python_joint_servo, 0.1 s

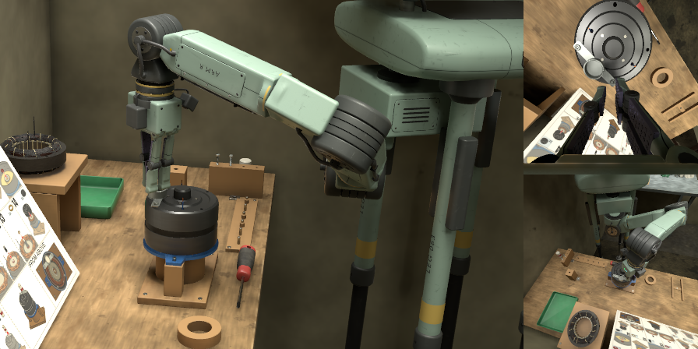R joints -66 116 65 110 57 102 104, 618 15 213, 0 0 -100, -39 92 0, 14. Torso joints 597. Base. Camera 953 1372 768, -34 -87 -36, -94 34 6
arm.servo_j([-1.150, 2.022, 1.143, 1.918, 0.992, 1.774, 1.818])
arm.gripper.move(0.014)
torso.move(0.597)
base.move(0.000, 0.000, 0.000)

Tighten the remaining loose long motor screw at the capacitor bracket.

arm.servo_j([-1.132, 2.028, 1.133, 1.924, 0.982, 1.777, 1.466])
